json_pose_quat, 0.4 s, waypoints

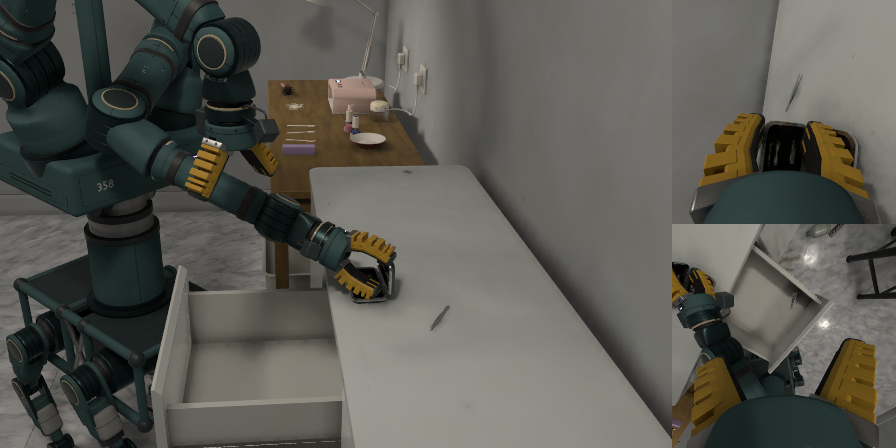R 600 -172 984, 0 0 -100, 0 -100 0, 87. L 720 30 804, 91 27 -31, -24 -25 -94, 43. Camera 1301 -801 1363, -57 70 -42, 77 64 2
{"right": {"position": [0.600, -0.172, 0.984], "rotation": [0.000, -1.000, 0.000, -0.001], "gripper": 0.087}, "left": {"position": [0.720, 0.030, 0.804], "rotation": [0.437, -0.687, 0.427, -0.392], "gripper": 0.043}}

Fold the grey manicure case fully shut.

{"right": {"position": [0.601, -0.172, 0.983], "rotation": [0.000, -1.000, 0.000, 0.000]}, "left": {"position": [0.713, 0.024, 0.809], "rotation": [0.368, -0.737, 0.425, -0.375], "gripper": 0.042}}
